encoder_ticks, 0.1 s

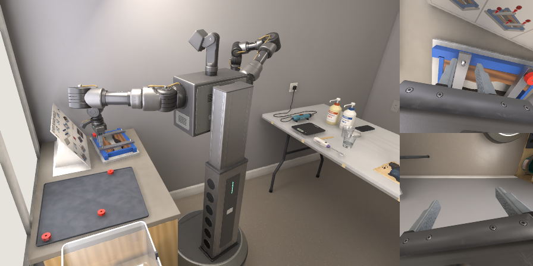R joints -11 122 9 121 -69 24 132, 364 -504 299, 0 0 -100, 0 100 0, 110. L joints 95 62 -111 100 -73 -1 32, 470 469 100, 1 1 -100, 100 -9 1, 37. Torso joints 763. Base. Camera -939 873 869, 69 -57 -45, -62 -78 4
1918,3435,2148,3430,1264,2321,3547,110,3128,2750,781,3184,1221,2036,2415,37,763,0,0,2048

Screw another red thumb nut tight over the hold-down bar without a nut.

1923,3437,2148,3431,1262,2325,3547,110,3116,2855,784,3324,1215,1987,2718,37,761,0,0,2048
